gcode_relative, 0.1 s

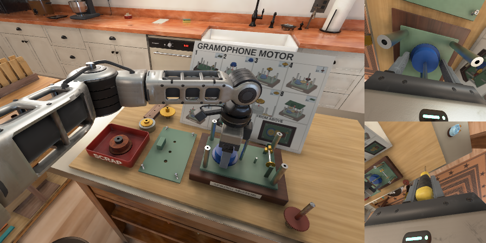R 403 -366 325, 2 -1 -100, -25 -97 1, 29. L 456 5 69, 0 0 -100, 100 1 0, 78. Base. Head 18 41. Camera 120 26 454, 72 24 -66, 31 -95 0

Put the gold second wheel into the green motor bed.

T1 G91 G1 X0.0 Y0.0 Z0.0 A0.0 B0.0 C0.0 S18.9
T2 G91 G1 X-0.4 Y-0.2 Z11.0
